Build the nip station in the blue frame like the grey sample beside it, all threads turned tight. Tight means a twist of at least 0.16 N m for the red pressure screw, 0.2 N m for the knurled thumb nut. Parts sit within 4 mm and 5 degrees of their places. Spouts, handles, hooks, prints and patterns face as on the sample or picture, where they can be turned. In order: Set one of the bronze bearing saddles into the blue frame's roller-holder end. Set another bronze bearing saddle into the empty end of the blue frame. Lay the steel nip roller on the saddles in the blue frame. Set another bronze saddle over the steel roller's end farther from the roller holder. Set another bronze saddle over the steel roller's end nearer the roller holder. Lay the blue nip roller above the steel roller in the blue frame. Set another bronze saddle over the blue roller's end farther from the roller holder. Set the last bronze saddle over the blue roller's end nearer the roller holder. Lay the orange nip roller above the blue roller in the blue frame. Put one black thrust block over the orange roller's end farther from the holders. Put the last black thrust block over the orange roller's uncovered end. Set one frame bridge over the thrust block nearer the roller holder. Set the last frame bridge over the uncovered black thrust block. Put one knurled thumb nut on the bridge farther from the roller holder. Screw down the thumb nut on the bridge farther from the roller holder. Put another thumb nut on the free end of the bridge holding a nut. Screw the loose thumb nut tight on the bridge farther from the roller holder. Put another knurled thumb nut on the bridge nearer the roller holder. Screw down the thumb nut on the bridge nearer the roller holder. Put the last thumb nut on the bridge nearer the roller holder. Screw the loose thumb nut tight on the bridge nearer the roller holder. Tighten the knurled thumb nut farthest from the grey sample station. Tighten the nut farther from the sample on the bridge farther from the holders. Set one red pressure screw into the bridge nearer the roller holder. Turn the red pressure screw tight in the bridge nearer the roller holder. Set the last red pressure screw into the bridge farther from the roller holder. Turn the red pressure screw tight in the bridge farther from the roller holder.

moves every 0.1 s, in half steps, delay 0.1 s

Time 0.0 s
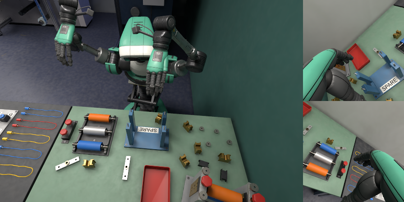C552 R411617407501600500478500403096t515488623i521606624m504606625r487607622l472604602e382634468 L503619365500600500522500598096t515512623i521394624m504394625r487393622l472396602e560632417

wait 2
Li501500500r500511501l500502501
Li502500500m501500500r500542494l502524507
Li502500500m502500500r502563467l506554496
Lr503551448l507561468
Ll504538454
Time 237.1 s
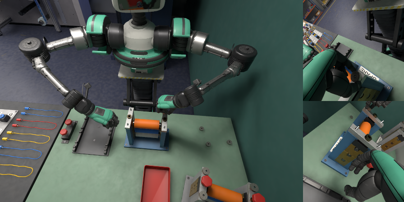C552 R448674349500600500600500490034t515522624i524571625m506571625r490540566l479539560e367611406 L519660358500600500585500447010t515470624i516433625m507456573r490460565l479461559e601609394

L500498500500522500500i501519493m500500497r500500497l501499497
L500498500500528500500t504480492i500522491m500500497
L498498499500530500500t504482494i502519494m500500497r500500497l500500498
L498498499500530500500t504484495i502517495m500500497r500500497l500500498
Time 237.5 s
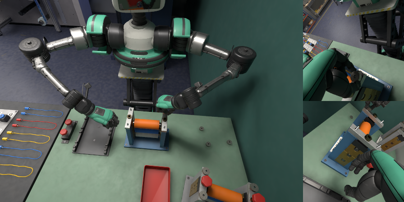C552 R449674349500600500600500490034t515522624i524571625m506571625r490540566l479539560e367611406 L519660358500600500576500435009t514469624i516434625m507456569r491460561l480460555e599610390

L498498499500528500500t502489497i501512497m500500497l500500498e481494479
L498498499500518500500m500500497r499499497l500499498
Lm500500497
Lt499488496l500499499
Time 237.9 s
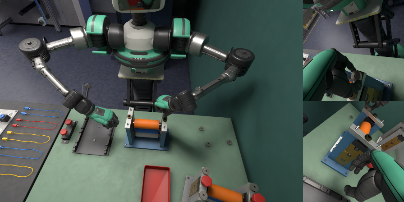C552 R448674349500600500600500490034t515522624i524571625m506571625r490540566l479539560e367611406 L519660357500600501562501422010t517470624i516434625m507456565r491460558l479460553e595609386

Lm500499498r500499499l500499499
L500500500500502500500
L500498500500514500500i502513496r500498499l500499499
L497498500500526500500
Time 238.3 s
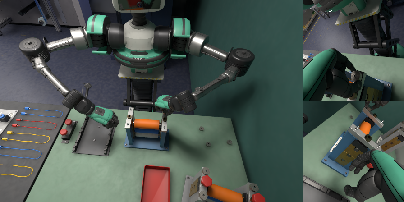C552 R449674349500600500600500490034t515522624i524571625m506571625r490540566l479539560e367611406 L519660357500600501561501421010t517469624i515433625m507455563r490459557l478459551e595609386

L497500500500532500500
L497498500500530500500t500486496i502514496
L499498502500520500500t500483494i502517494
Lt500480493i503520493
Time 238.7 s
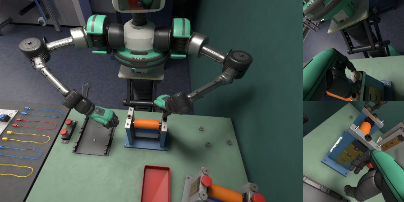C552 R449674349500600500600500490034t515522624i524571625m506571625r490540566l479539560e367611406 L519660357500600501544501410010t517470624i516434625m507455563r490457556l478458551e591609382

Lt500477491i503523491
Lt499484495i502516495r500499499
L498498499500502500500t499489497i501512497
L497498500500514500500t500485495i503515495
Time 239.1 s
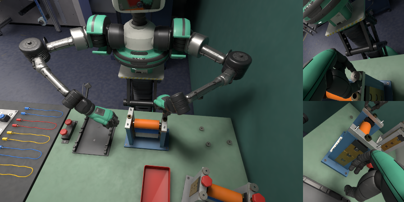C552 R449674349500600500600500490034t515522624i524571625m506571625r490540566l479539560e367611406 L519660357500600501541501409010t516469623i515434625m507455563r490457556l478458551e591609382

L497498500500526500500t500482494i503519494e485494487
L497498500500532500500t501478492i504522492
L499498502500532500500t500475490i504525490
L499498502500520500500t500472489i505528489
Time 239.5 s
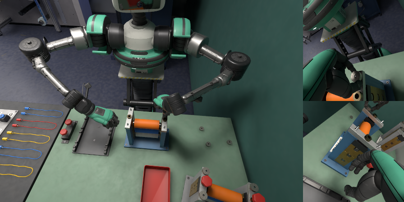C552 R449674349500600500600500490034t515522624i524571625m506571625r490540566l479539560e367611406 L519660357500600501526501403010t517470624i515434625m507455563r490457555l478458551e588609379

Lt499471488i506529488
hold
Lt498471488
hold
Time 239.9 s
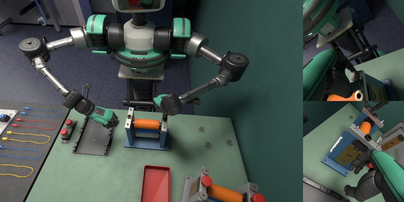C552 R449674349500600500600500490034t515522624i524571625m506571625r490540566l479539560e367611406 L519660357500600501518501402009t518469624i515435625m507455562r490457555l478458551e587609378

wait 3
Lt497471487i506529487
hold
hold
L497498503500516500500
L497496503500530500500
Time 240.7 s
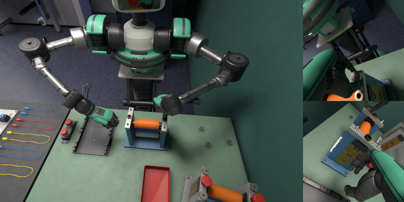C552 R449674349500600500600500490034t515522624i524571625m506571625r490540566l479539560e367611406 L519660357500600501516501401009t518469624i515434625m507455563r490457555l478458551e587609378

L497496503500534500500t496471487
L497498503500532500500e484494488
L497498503500520500500
hold
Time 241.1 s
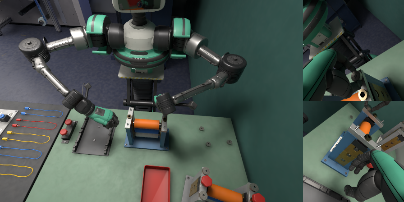C552 R449674349500600500600500490034t515522624i524571625m506571625r490540566l479539560e367611406 L519660357499600501496501400010t518469624i515434625m507455563r490457555l478458551e583609375

hold
Lt503474489
L503496503500504500500
L502496501498516499500
L502496501498528499500t505473489i505528488e482482490
